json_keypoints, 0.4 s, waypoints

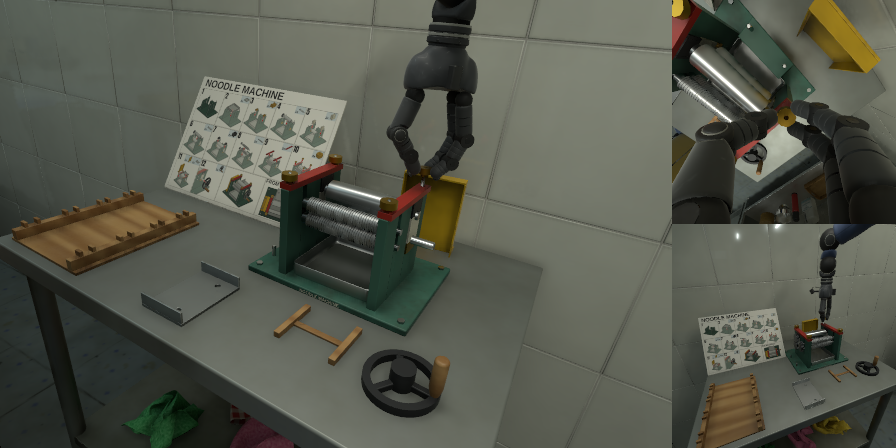R 716 -625 1014, 0 0 -100, 23 -97 -1, 12, tips 0 -19 176, 15 17 178, -15 15 178. Camera 60 -482 1193, 91 -1 -42, 3 -100 8
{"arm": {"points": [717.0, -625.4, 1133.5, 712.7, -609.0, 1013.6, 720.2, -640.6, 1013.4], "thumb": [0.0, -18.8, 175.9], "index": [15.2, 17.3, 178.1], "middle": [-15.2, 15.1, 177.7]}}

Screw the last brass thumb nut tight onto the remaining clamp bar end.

{"arm": {"points": [704.2, -624.5, 1140.3, 701.4, -614.1, 1020.3, 706.1, -633.6, 1020.2], "thumb": [0.0, -10.1, 172.7], "index": [15.2, 8.7, 175.2], "middle": [-15.2, 8.5, 175.5]}}
